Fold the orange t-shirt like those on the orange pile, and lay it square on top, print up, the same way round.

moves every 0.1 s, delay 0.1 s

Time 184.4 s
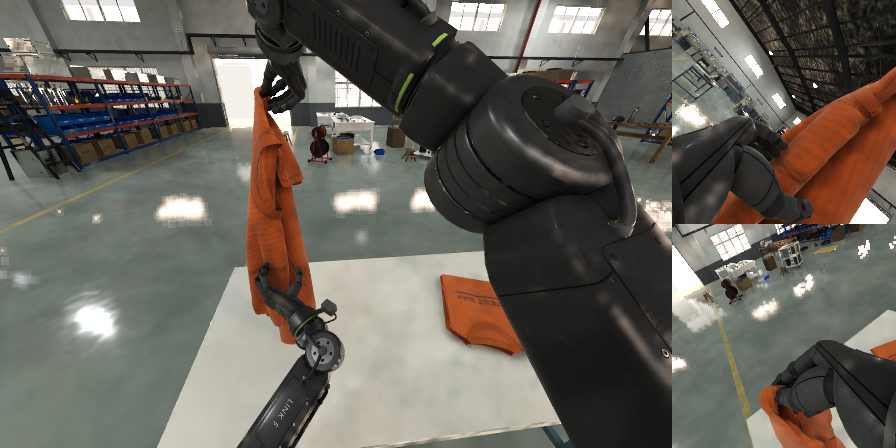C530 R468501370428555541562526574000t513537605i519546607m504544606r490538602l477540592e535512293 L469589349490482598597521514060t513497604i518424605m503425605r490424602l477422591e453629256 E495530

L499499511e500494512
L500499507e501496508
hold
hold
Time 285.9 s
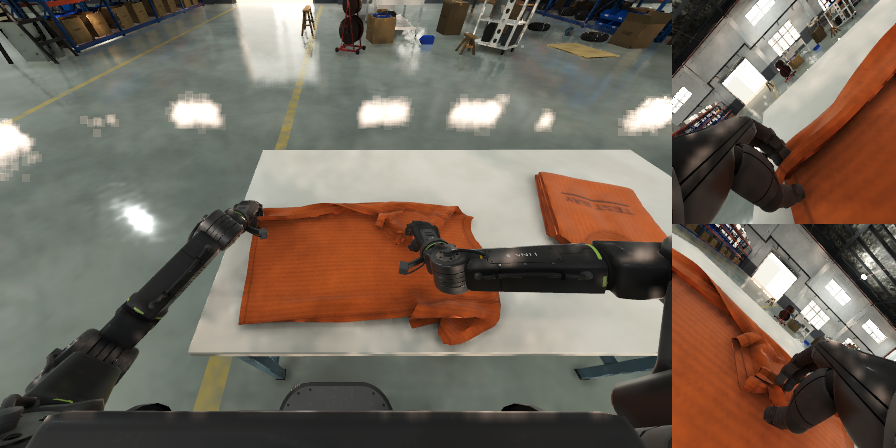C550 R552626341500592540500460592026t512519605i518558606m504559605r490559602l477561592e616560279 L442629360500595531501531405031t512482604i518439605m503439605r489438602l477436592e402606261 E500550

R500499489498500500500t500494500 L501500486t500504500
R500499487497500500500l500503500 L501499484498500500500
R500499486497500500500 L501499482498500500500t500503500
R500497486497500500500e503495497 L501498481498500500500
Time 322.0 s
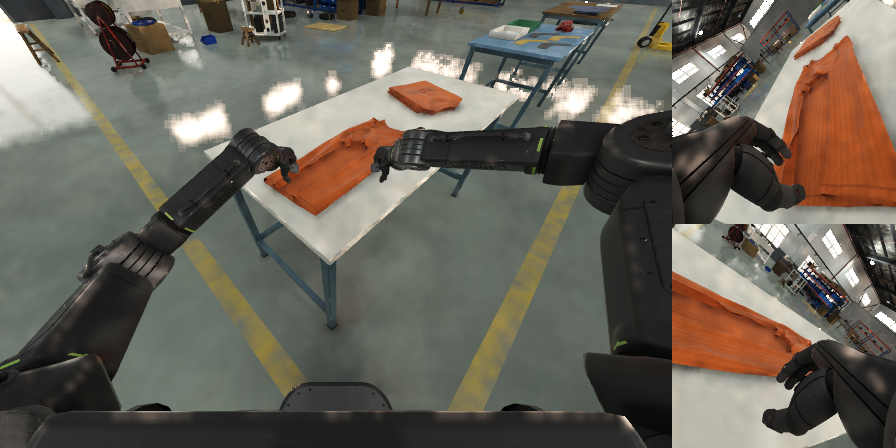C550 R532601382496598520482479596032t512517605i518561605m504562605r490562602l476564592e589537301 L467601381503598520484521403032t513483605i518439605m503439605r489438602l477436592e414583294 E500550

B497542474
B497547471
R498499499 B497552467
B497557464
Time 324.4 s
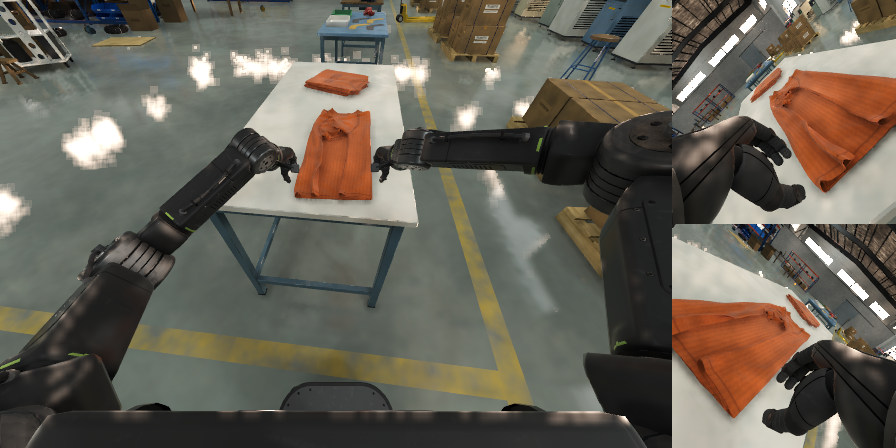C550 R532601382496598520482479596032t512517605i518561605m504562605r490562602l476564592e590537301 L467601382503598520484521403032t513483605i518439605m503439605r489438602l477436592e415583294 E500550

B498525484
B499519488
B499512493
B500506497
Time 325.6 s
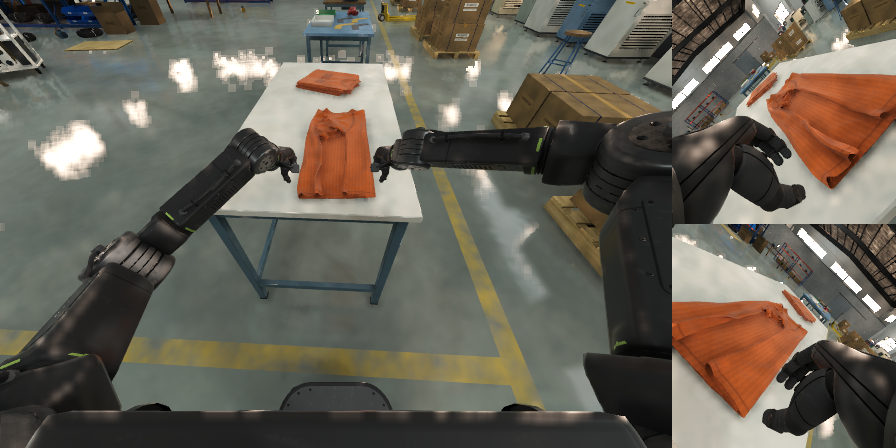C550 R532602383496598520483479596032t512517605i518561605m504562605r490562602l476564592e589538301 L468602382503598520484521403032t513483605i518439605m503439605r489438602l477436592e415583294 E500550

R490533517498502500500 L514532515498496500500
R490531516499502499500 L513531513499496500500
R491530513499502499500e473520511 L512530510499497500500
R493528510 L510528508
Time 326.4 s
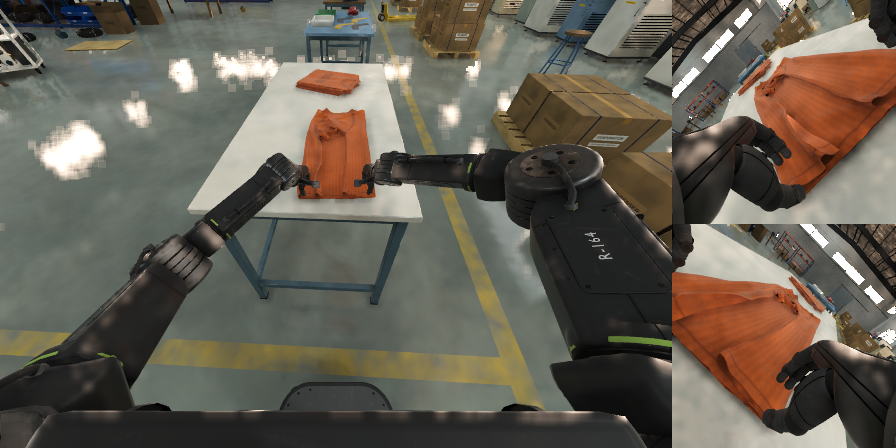C550 R526623392498599517486483598032t512517605i518561605m504562605r490562602l476564592e574552308 L475623390502599517490517402032t513483605i518439605m503439605r489438602l477436592e429589297 E500550

R499513500 L501513500
R499510499 L500510499
R500508499 L500508499
R500507499 L500507499
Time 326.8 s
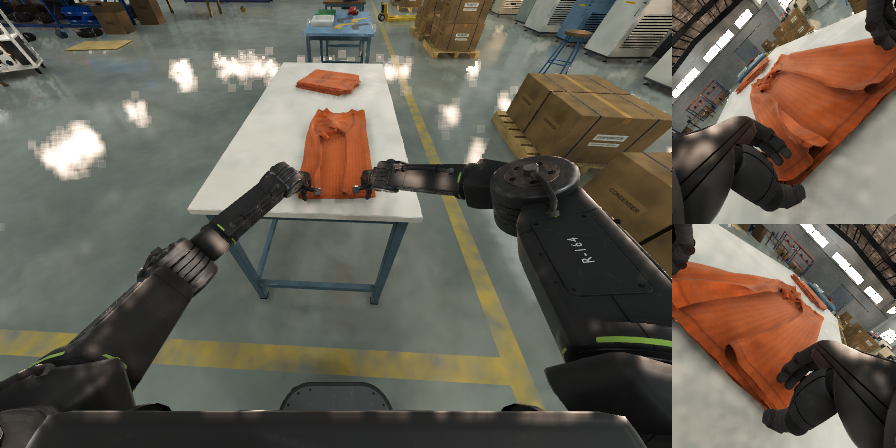C550 R526629393498599517486483598032t512517605i518561605m504562605r490562602l476564592e572556308 L475629390502598517490517402032t513483605i518439605m503439605r489438602l477436592e430591296 E500550

R500506498 L500506499
R500504498
hold
hold
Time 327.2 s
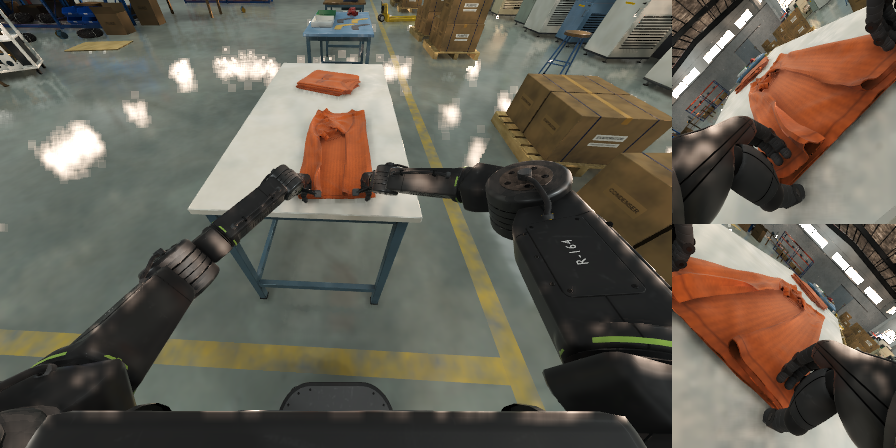C549 R526631393498598517486483597031t512518604i518561605m504562605r490562602l476564592e571558309 L475630391502598517490518402031t512482604i518439605m503438605r489438602l477436592e431591297 E500550

L500503500t500502500
hold
Rt501500500r500497500l500498500 Lt501500500i500502500m500502500r500502500l500502500
R500502501t501505500i500498500m500499500r500494500l500494500 Lt501495500m500501500r500505500l500505500
Rt501510498i500495499m500497499 L500503501t501488498i500505499m500502499
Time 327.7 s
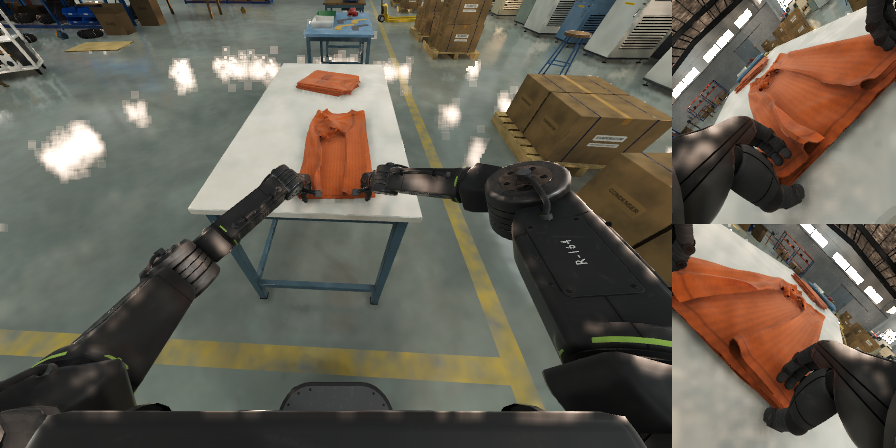C549 R526631393498599517486483598030t512518604i518561605m504562605r490561602l476563592e571558309 L475630391502598517490517402030t512482604i518439605m503439605r489439602l477437592e431591297 E500550

R499502502t502519495i500490498m500495499 Lt502478494i500510498m500504499r500504500
Rt502519494i500490498m500494499r500497500l501497500 L500502502t502478493i500511498m500506499r500503500l500503500
R499499500t502523490i500487496m500492498r500497500l501497500 Lt502480492i499512497m500507499r500503500l500503500
R500498499t502517492i499488496m500492498r500496500l500496500 L499499499t502486494i499511497m500507499r500504500l500504500
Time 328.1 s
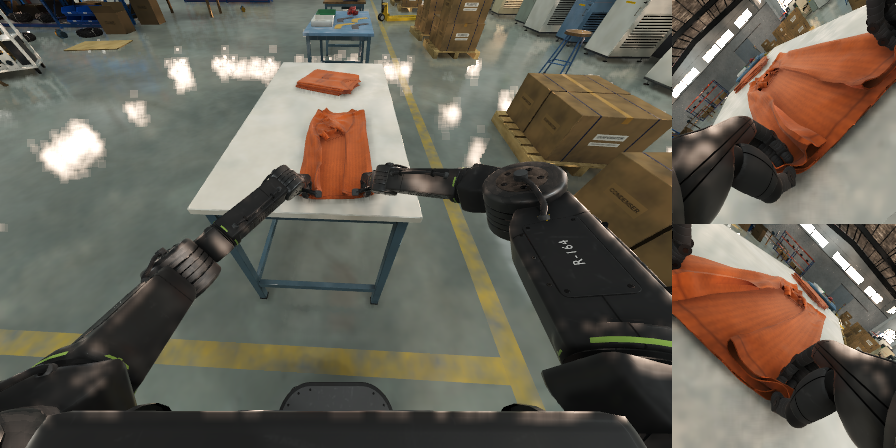C550 R525631393498599517486483598005t514537600i518552604m504556604r490556602l477557592e571558308 L476631391502598517490517402003t514462599i518448604m503444604r489444602l477442592e431591296 E500550

Rt501511495i499490497r500496500l500497500 L499500499t501491496r500504500l500504500
R500500500m500494499l500497500 L500500501t501493497m500505499r500504500l500504500
R500500501t501510496r500497500l500497500 L500500501t500494498m500505499r500504500l500504500
Rt501512494i500488496m500494498r500497500l500497500 Lt501492497m500505499
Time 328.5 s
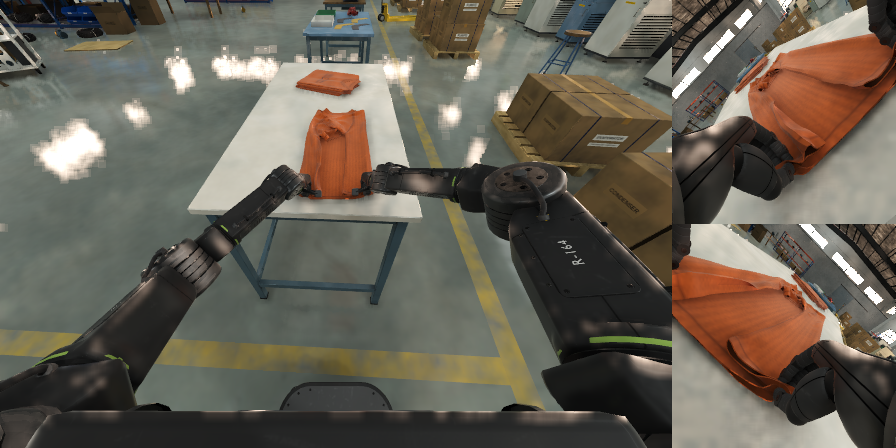C550 R525631394498598517486483597000t514539599i517551604m503552604r490551603l477553592e570559309 L476631392502598517490518402000t514460599i517449604m503447604r489448602l476447592e432591297 E500550

R500499500l500497500 L500500500i500510497m500505499r500503500
R500500500t502515492i500486495m500493497 L500500501t501488494i500512496m501506498l501501500
R500500500t502519489i500484493m501492497r500499500 Lt502483491i500515494m501508497l501502500
R500500500t503521488i499482493m501491497 L500500501t502480489i499517493m501508497r501502500
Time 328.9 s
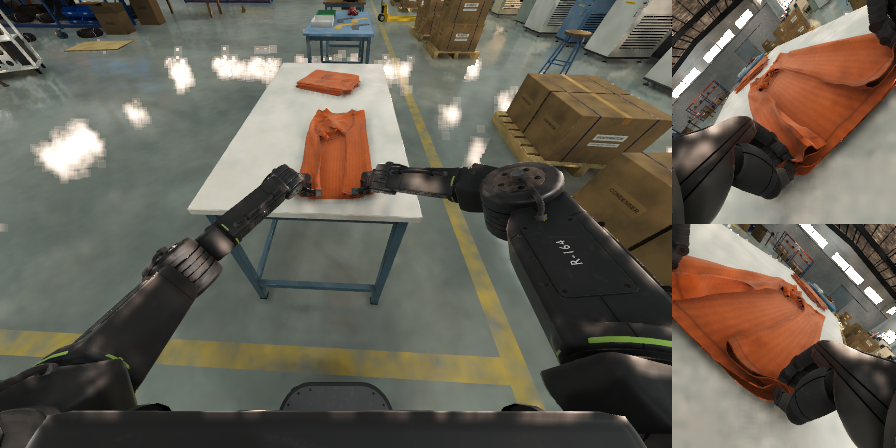C550 R525631395498598517486483597000t514539600i517551604m503551604r490549603l477550592e570559309 L475631392502598517490518402000t515460600i517449605m503449604r489451602l477449592e432591297 E500550

R500500500t503522487r500499500 Lt503478486i499519492m500509496
R500500501t503523486i500481492m500491496r500498500l500499500 L501500501t503478486r500502500l500501500
Ri503480492m500491496l500498500 Li500521491m500509496l500502500
Ri500479491m500490496 Lt503478486r500501500
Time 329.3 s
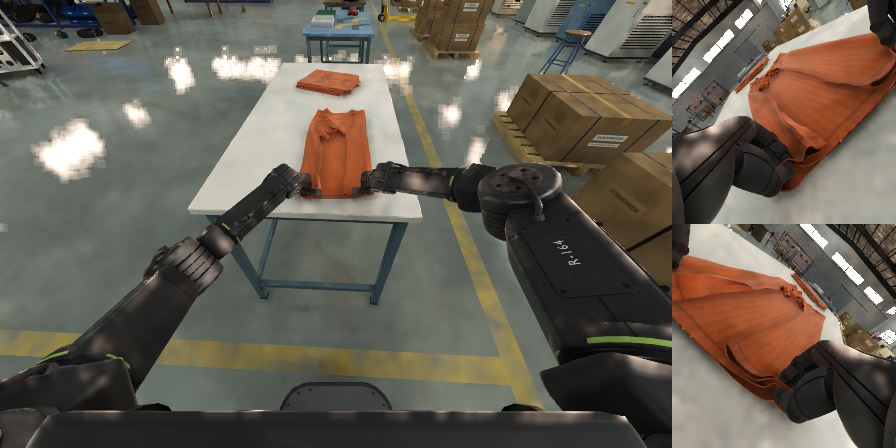C550 R526631395498598517486483597000t516540600i521551605m503551604r490547603l477549592e569559309 L476631393502598517490518402000t515459600i518448605m503451604r490453602l477451592e433591297 E500550

R499500499t500524485i493481492r500499500 L500500500t502477485m501509497r500501500
Rr500499500l500499500 Lt502477485i497521491r500501500l500501500
Ri496479491 Li497522491
R500500499t503524485m501489496r500499500l500499500 Lm500509496r500501500
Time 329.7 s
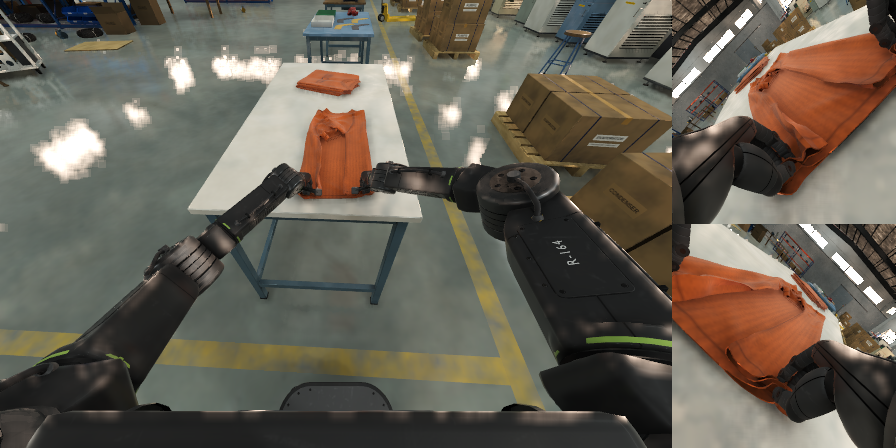C550 R525631395498598517486483597000t515540600i518552605m503550605r490546603l477547592e569559309 L476631393502598517490518402000t516459600i519449605m504452604r489454602l477453592e433590298 E500550

Lt502476484i498522490m500509496r500501500l500501500
Rt502525484m501489495r500499499 Li500523490m500509496r500501500
Ri495478491m501489495r500498499l500499500 Lt504475484r500501500l500501500
Rt502526484
Ri496478490 Lm501510495r500501500l500501500
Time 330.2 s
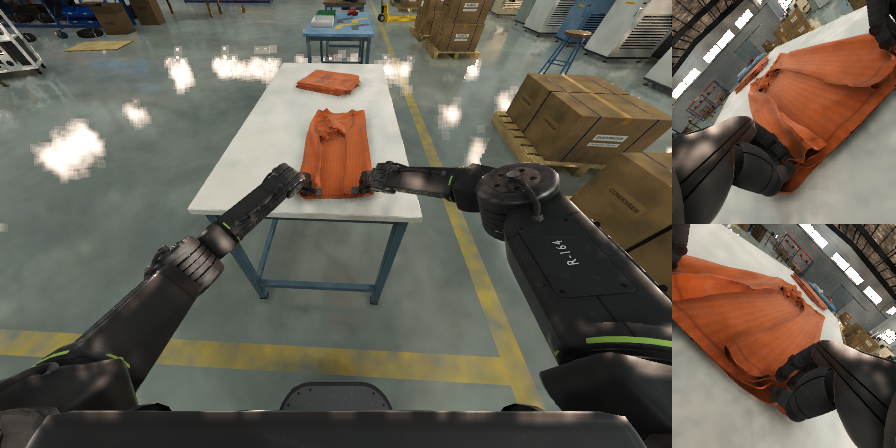C550 R525631396498598517486483597000t516539601i521551606m503550605r490545602l477546592e569559309 L476631393502598518490518402000t515459601i518449606m503452604r489456602l477454592e433590298 E500550

Ri498477489m501489495l500499500 Lm501510496
Rt503527483m501488495 Lt503475483i499524489r500501500
Lt503474483l500501500
Li499524489m501510495r500501500
Ri498476489r500499500l500499500
Lr500501500
R500498497t503527482i498476489 L500499498
R500494494 L500496494
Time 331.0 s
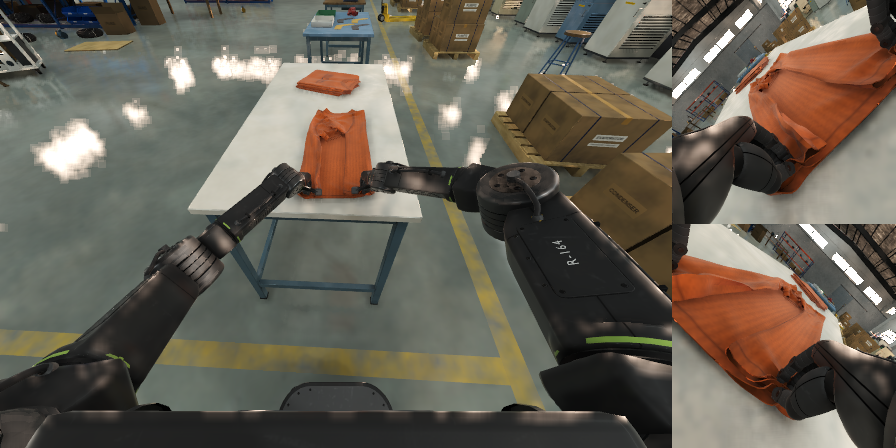C550 R525631396498598517486483597000t515540601i519552606m503550606r490543602l477544592e569559309 L476631393502598518490518402000t515458601i517448606m504452605r489457603l477456592e433590298 E500550

R500491491 L500492491
R500488489e508488499 L500489489
R500487488 L500487488
R500487487 L499488487
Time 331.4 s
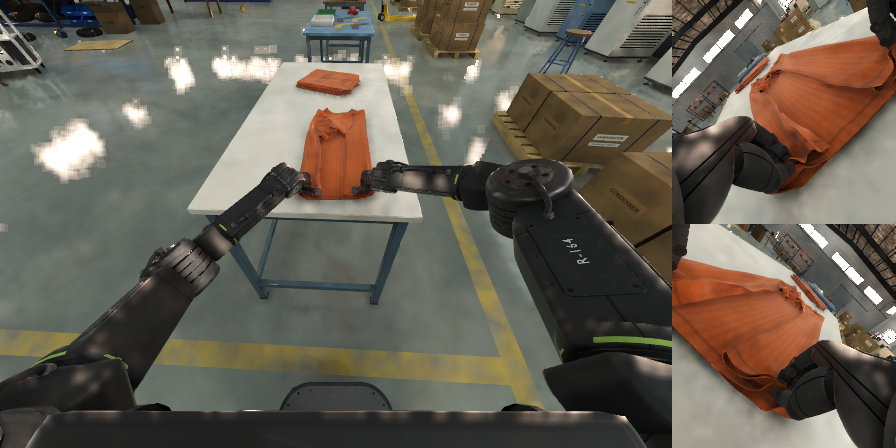C550 R525629393498598517486483597000t515540601i518552606m503549606r490543602l477544592e572556308 L476629391502598517490518402000t515458601i517448606m504452605r489457603l477456592e431591296 E500550

R500488485 L499488485e489499497
R499488481501500501500 L499488482e487499496
R499487478 L500487479501500500500
R499487475 L499487476
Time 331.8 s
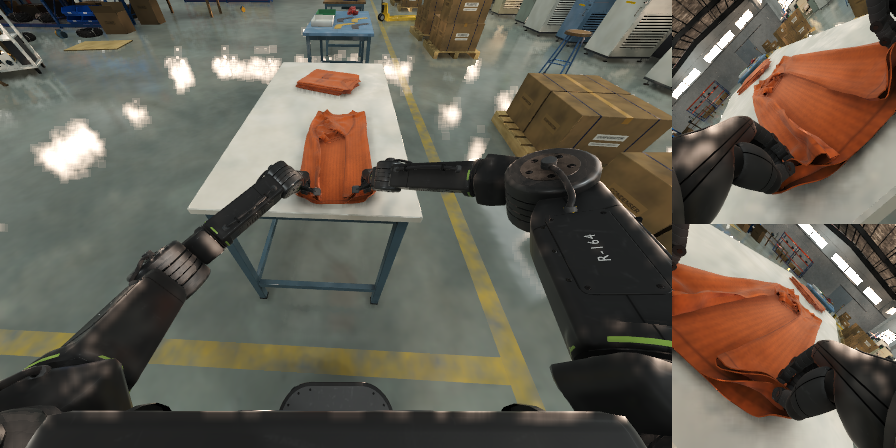C550 R525624388498598518486482597000t515540601i518552606m503549606r490543602l477544592e576552307 L475625386502598518490518402000t515458601i517448606m504453605r489457603l477456592e426591295 E500550

R499487475501500500500 L499487475502500500500
R499487474 L499488474
R499487474501500500500 L499487475501500500500
R499487474501500500500e512489494 L499486475
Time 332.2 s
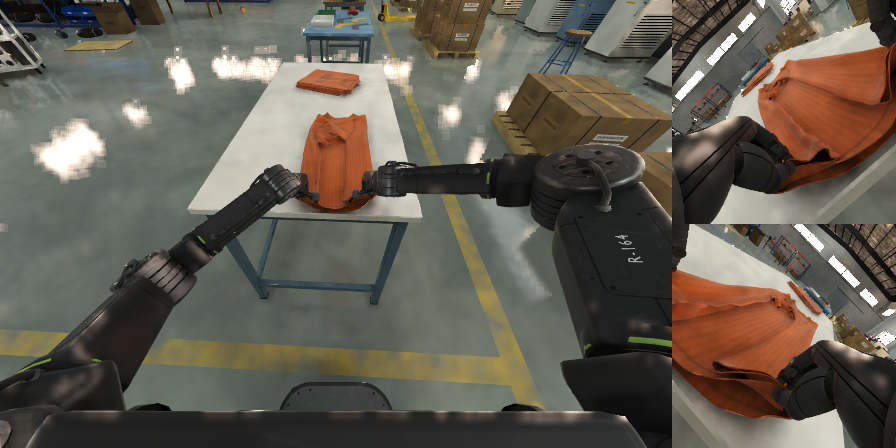C550 R525620380497598520486480597000t515540601i518552606m503549606r490543602l477544592e583549305 L475620378502598520490520403000t515458601i517448606m504452605r489457603l477456592e420593291 E500550

R499485476502500500500e513489493 L499484476501500500500
R499483476502500500500e511490494 L499483476502500500500
R499481477502500501500e512490493 L499481477503500500500
R500480477503500501500e512492493 L499480477503500500500
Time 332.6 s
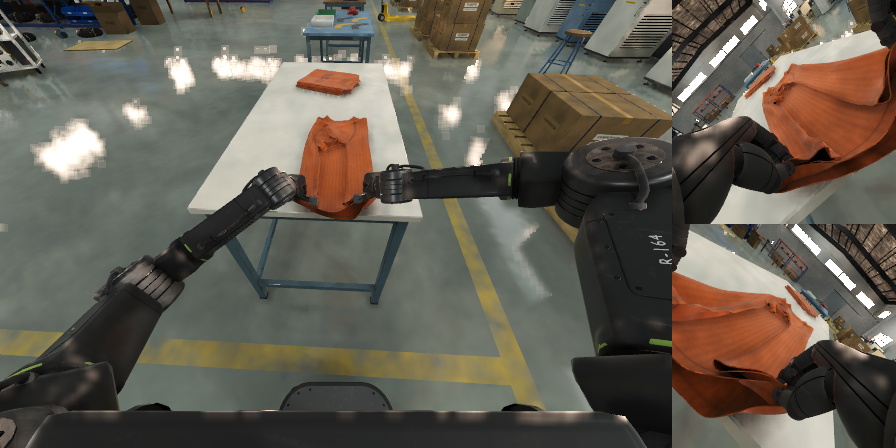C550 R524614372497598522486478597000t515540601i518552606m503549606r490543602l477544592e588545303 L475615369502598522490522403000t515458601i517448606m504452605r489457603l477456592e416593288 E500550

R499479477503500501500e513492492 L499479477503500499500
R500479477503500500500e512491492 L499478478503500499500
R499479478503500500500e510491493 L500478478503500499500e489493498
R499478480503500500500e509490493 L499478480503500500500e487487501
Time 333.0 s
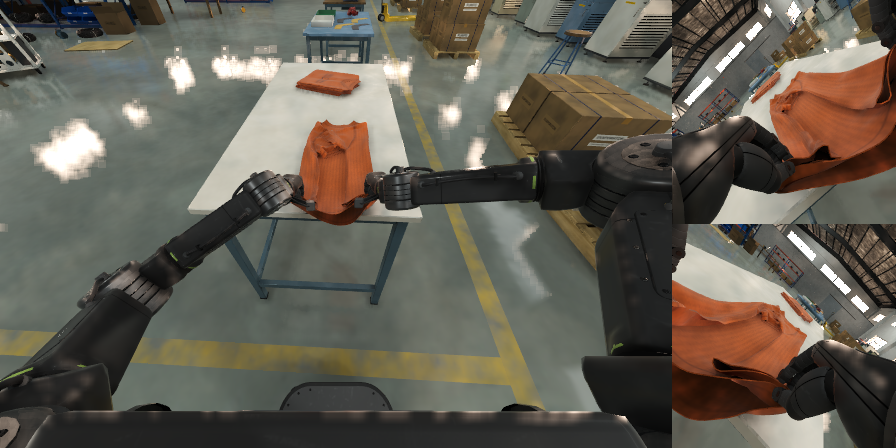C550 R524608364496597526487474596000t515540601i518552606m503549606r490543602l477544592e593543300 L475608362503597526490526404000t515458601i517448606m504452605r489457603l477456592e411593286 E500550

R499477482504500501500e508490493 L499477482504500500500e486482503
R500475485504500501500 L500475485504500500500e486476506
R500474487504500500500 L500473487504500500500e485469508
R500472489504500500500 L500472489504500500500e484463509
